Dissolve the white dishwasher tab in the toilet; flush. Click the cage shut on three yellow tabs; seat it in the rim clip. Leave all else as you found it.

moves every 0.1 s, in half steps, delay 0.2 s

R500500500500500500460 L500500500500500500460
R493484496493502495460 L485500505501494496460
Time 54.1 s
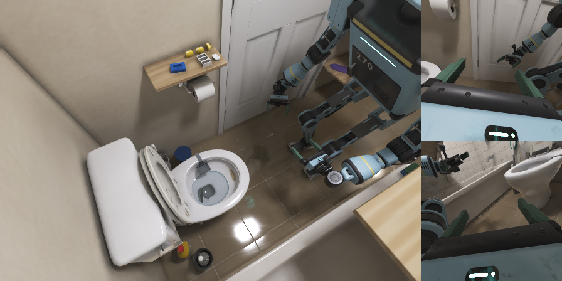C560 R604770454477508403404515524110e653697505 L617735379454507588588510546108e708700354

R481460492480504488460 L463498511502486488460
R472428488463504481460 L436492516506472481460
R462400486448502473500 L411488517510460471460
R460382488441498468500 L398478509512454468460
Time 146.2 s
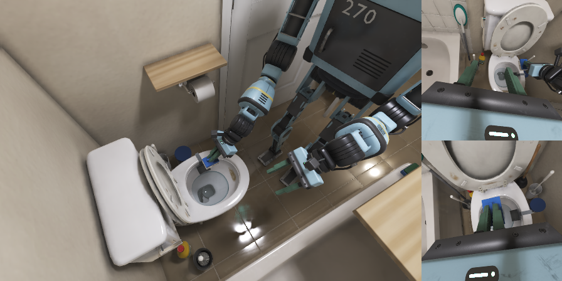C560 R500713346443577470454500589007e569636421 L552663303427565481474500597059e654645355

R500548500500500500500e503562507 L500548500e498550503
R498546499e501560503 L500546500e498550503
R497540498e501558505 L498540499e496548502
R497534498e503556507 L497536501e495548501
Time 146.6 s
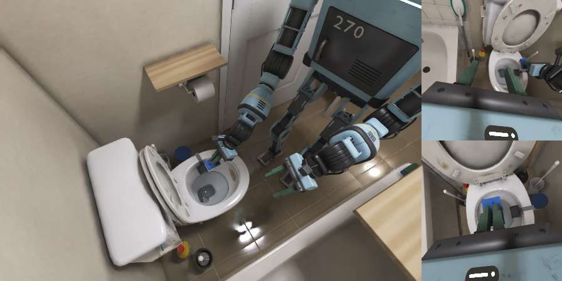C560 R501725347444578471454500589007e570650422 L553675304428566481474499597059e655655356

R497534498499500502500e504556505 L498534499e491546507
R498534499e504554505 L498534499e489546510
R498536499e502552504 L498538499e492546509
R498532496499500502500e501550503 L498534499499500502500e493544503
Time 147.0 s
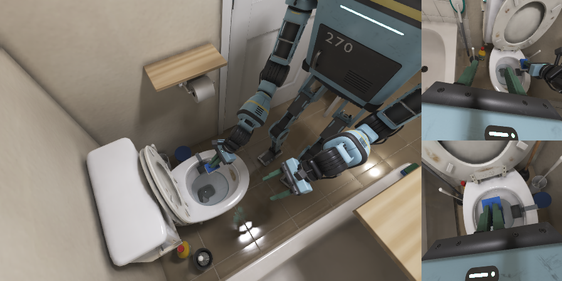C560 R500733347444577471454500589007e571662423 L553683304427566481474499597059e653666357

R498532496e501548503 L499534497e497544501
R497534498e501546503 L498534499e497544501
R497534498e501546503 L498534499e496544500
R497536498499500502500e500546500 L498536499e497544501
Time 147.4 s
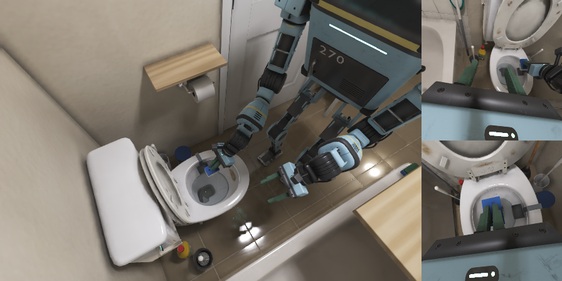C560 R500742346443577470454500589007e571673424 L552692303427566481474499597059e652675358

R498536496e502544501 L498538499499500502500e498542499
R498536499e500544500 L498536499e500542500
R498534499e500542500 L498534499e498542499
R497530498e499542502 L498532499e497540498
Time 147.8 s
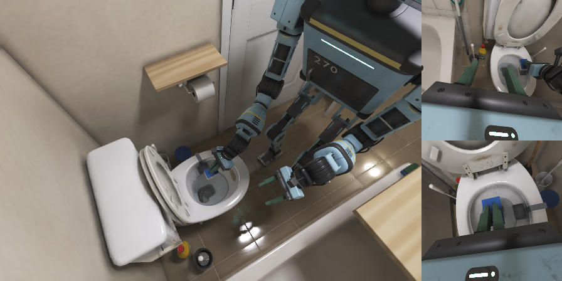C560 R499750346443576470454500589007e571682424 L552700303427565480474500597059e651684358

R498522496499500502500e501542503 L498524499e497540498
R498512496e501528503 L498514499499500502500e492524505
L498504499e490506513
R498498499 Le494496510
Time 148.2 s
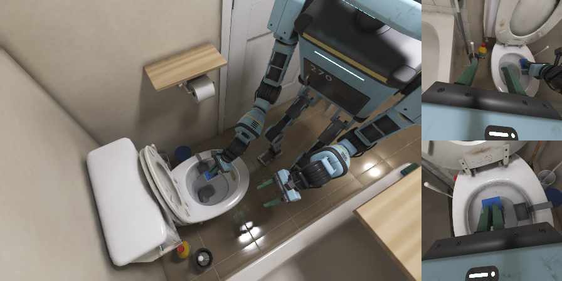C560 R499753345442576470454500589007e571691424 L552704303426564480474500597059e650692358

hold
hold
hold
hold
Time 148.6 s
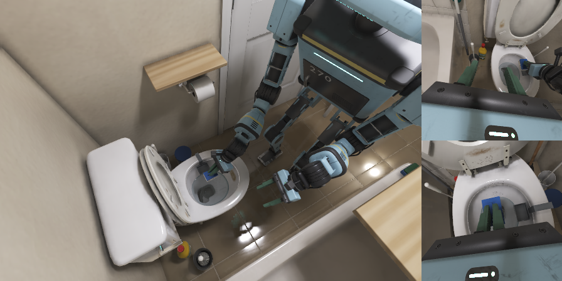C560 R498753345442576470454500589007e571690424 L551704303426564480474500596059e649692359

R499526506
R496552511
R493570515
R492576514
R494566513
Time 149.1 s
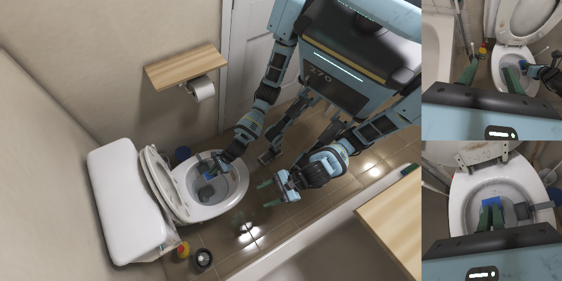C560 R497763347442576470454500589007e569690422 L551704303426564480474500596059e649692359

R496548511
R499526506
hold
hold
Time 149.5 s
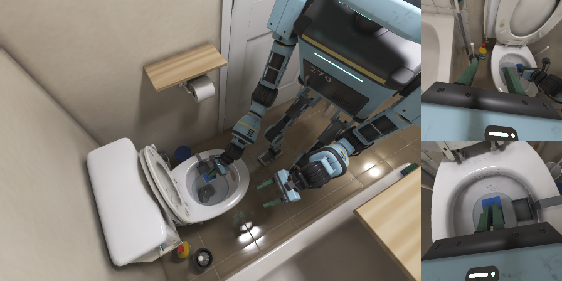C560 R496774349442576470454500589007e565688418 L551704303426564480474500596059e649692359

hold
hold
R485502526510500499500
R469502551520502498500
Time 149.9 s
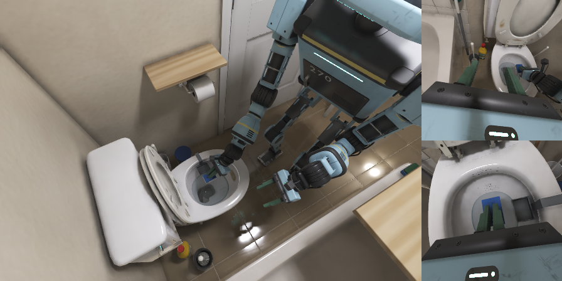C560 R496774349442576470454500589007e564688418 L551704303426564480474500596059e649692359

R461502568523500497500
R462506571525500497500
R471518552518500497500
R485526526510500499500
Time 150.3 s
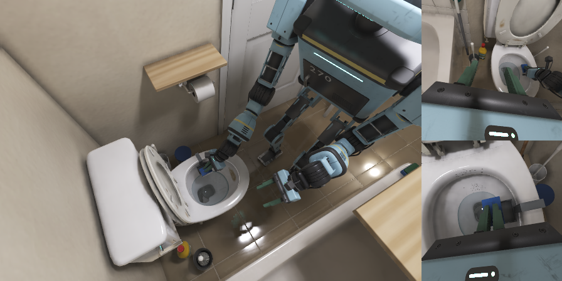C560 R488775364444581484454485588007e561688423 L551704303426564480474500596059e649692359

R494528510
R499522502
R499512497
R500506496497500501500
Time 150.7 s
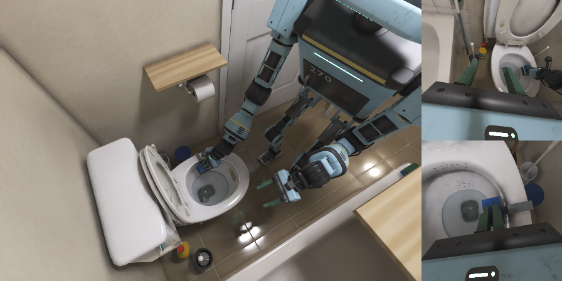C560 R487780366444582487454483587007e556686419 L551704303426564480474500596059e650692359

R500504500493500500500
R501504503487500502500
R501506505485500502500
R501508505482500503500
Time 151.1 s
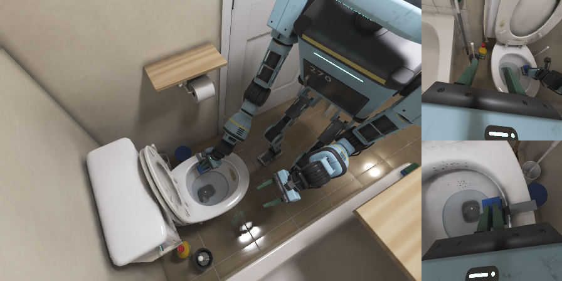C560 R487781366444580481454489588007e556686420 L551704303426564480474500596059e649692359

R502510508480500502500
R502510508480500502500
R500512504
R501512503
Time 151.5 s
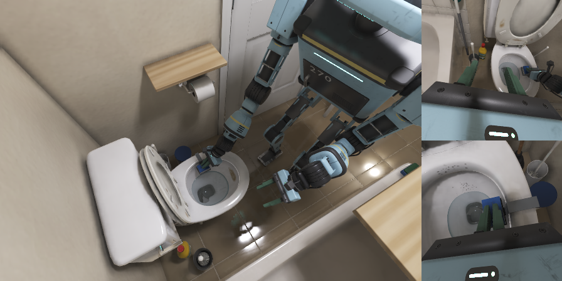C560 R487784368442576470454500589007e557688424 L551704303426564480474500596059e649692359

hold
R502506501 L500500500
hold
hold
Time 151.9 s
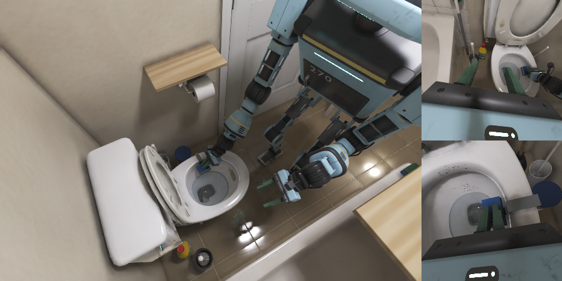C560 R487784368442575470454500589007e557687423 L552704303426564480474500596059e649692359

hold
hold
hold
hold
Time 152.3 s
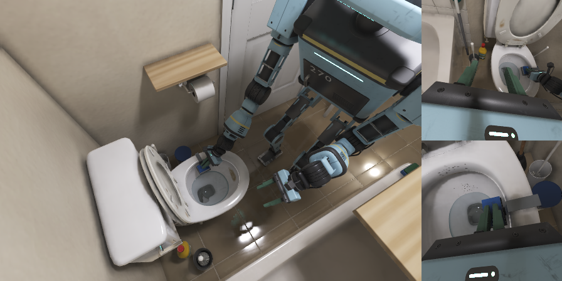C560 R487784368442575470454500589007e557687422 L552704303426564480474500596059e650692359

R499516502
R500522500502500497500
R501514498
R497508498501500498510
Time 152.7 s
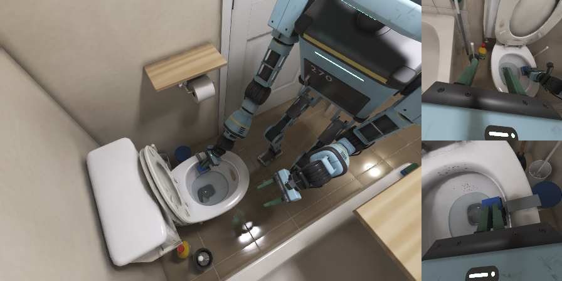C560 R487784368441575470454500589007e555686420 L552703303426564480474500597059e650692359

R497506498
hold
R497508501500500500500
hold
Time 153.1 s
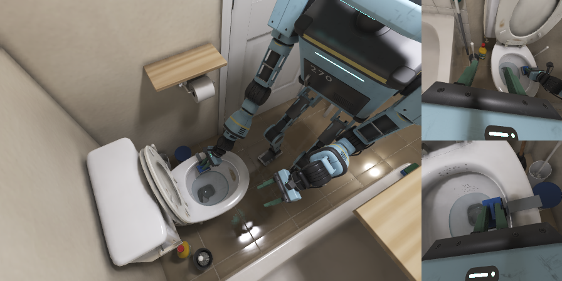C560 R487784367441575470454499589016e556687421 L552704303426564480474500596059e650692359

R497506501501500498493
hold
hold
hold
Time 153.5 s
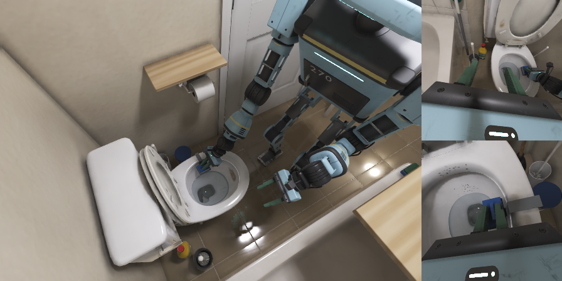C560 R486784367441575470455499589010e556686420 L552704303426564480474500596059e649692359

hold
hold
hold
hold
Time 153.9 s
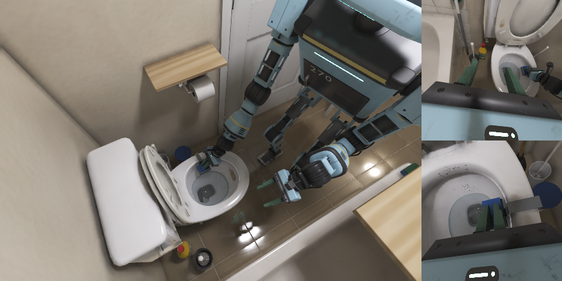C560 R486784367441575470454499589009e556686420 L552704303426564480474500596059e650692359

hold
hold
hold
R499492502
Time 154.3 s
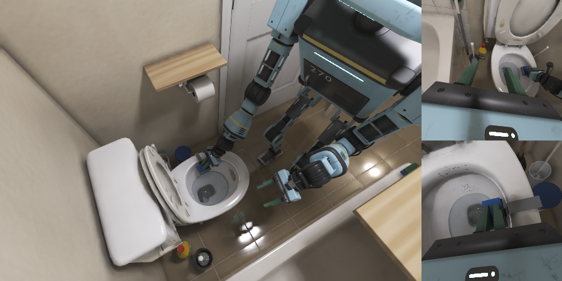C560 R486784367441575470454499589009e556686420 L552704303426564480474500596059e650692359

R499476502
R499464502500500500497
R502454501
R504442500500504500500
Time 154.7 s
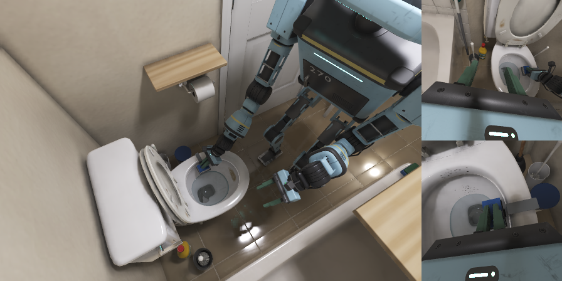C560 R486780367441575471454499589008e560689426 L551704303426564480474500596059e649692359

R513430494498512499500
R524420491498522499540
R532416489500530500540
R535416488500534500540
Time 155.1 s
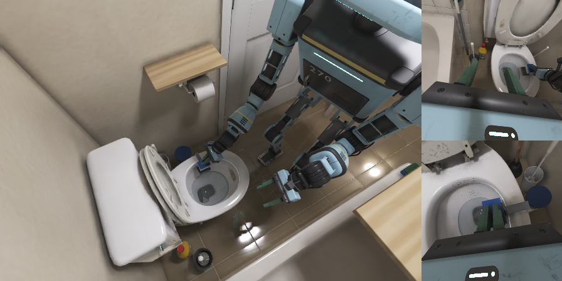C560 R490763366439576477465500594024e570692433 L552704303426564480474500596059e649692359

R531426491500532500540
R525442494500526500529e535494477
R515464495500516500500e513496489
R507486497500508500500e502500497
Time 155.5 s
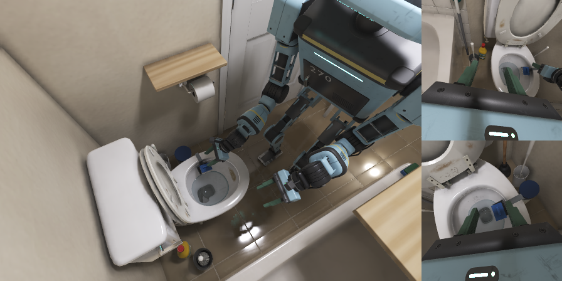C560 R496749364436576489483501599074e582691427 L552704303426564480474500596059e650692359

Re501500498
hold
R500500500
R500500500500500500460
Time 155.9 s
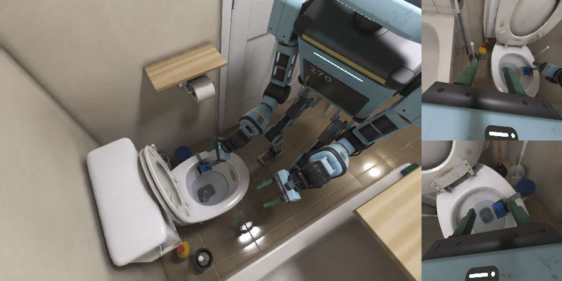C560 R497747364436576491487501599074e582691426 L552704303426564480474500596059e650692359

R501518503501494498460
R502548508502486497460
R502574515503478495473
R504588516501472494500
R502582515500474493500
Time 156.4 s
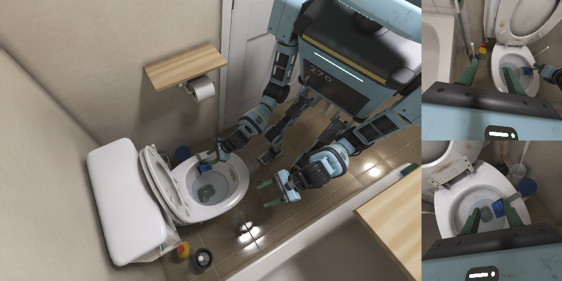C560 R497754365438577488480500598037e579692429 L552704303426564480474500596059e650692359

R503568514501480494500
R502540508500488496500
R501516503
R500502500500498500500
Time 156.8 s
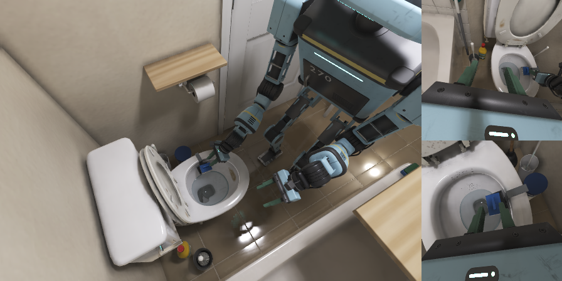C560 R498771368444580478463500593032e573692433 L552704303426564480474500596059e650692359

R500500500
hold
hold
hold
